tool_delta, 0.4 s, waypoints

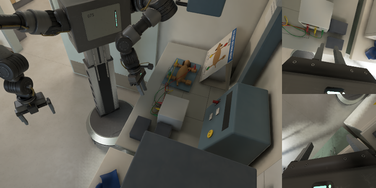R -462 744 517, 0 100 0, 86 0 52, 110. L 17 775 706, 33 91 -23, -37 -10 -92, 32. Base. Camera 1873, 0 75 66, 100 -1 0

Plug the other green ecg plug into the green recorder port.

done
